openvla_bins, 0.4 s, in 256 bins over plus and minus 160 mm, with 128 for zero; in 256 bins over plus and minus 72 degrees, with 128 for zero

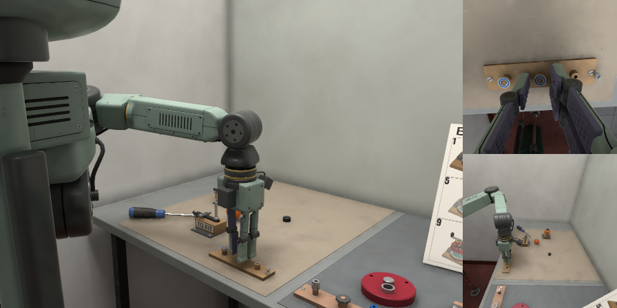R 18 192 824, 0 98 22, 67 16 -72, 25. Camera 409, 0 -97 -22

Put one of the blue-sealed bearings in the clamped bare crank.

128 128 128 128 128 128 19
